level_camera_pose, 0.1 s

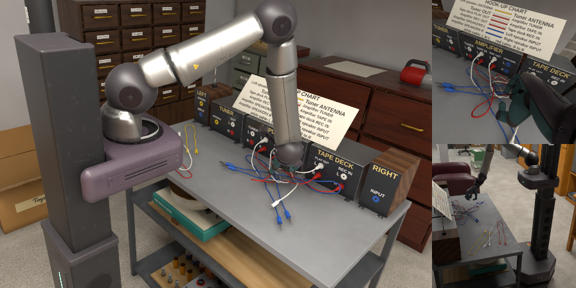R 240 607 1010, -26 90 36, 65 -11 75, 11, tips 17 28 107, 18 65 108, 6 43 74, -10 40 66, -21 39 59. Base. Camera 697, 3 46 89, 100 -6 0
R560652503474590536565489575011t500500500i500500500m500500500r500500500l500500500 B500500500

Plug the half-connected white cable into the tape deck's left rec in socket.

R562654495467592520534493594011
